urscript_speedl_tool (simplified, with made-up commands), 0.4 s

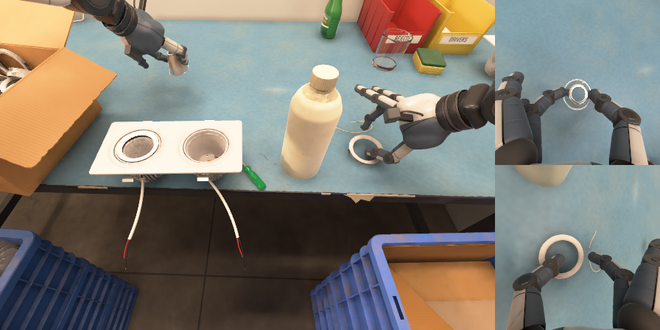R 262 371 355, -36 82 45, -9 -51 85, 36, tips 0 -29 145, 23 103 129, 0 25 147, -23 103 129. L -183 312 565, 32 79 53, 92 -13 -37, 34, tips 0 27 145, 23 -85 141, 0 -25 146, -23 -85 141. Camera 1157, 0 80 60, 100 0 0

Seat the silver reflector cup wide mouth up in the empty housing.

right: speedl(in_tool([0.046, 0.082, -0.066, 0.15, 0.16, 0.44]), a=5)
right: rq_move(116)
right: set_thumb([0.000, -0.005, 0.000])
right: set_index([0.000, 0.000, 0.000])
right: set_middle([0.000, 0.021, 0.000])
right: set_ring([0.000, 0.000, 0.000])
left: speedl(in_tool([0.018, 0.050, -0.059, -0.31, 0.14, -0.23]), a=5)
left: rq_move(217)
left: set_thumb([0.000, 0.000, 0.000])
left: set_index([0.000, 0.010, 0.003])
left: set_middle([0.000, 0.000, 0.000])
left: set_ring([0.000, 0.010, 0.003])
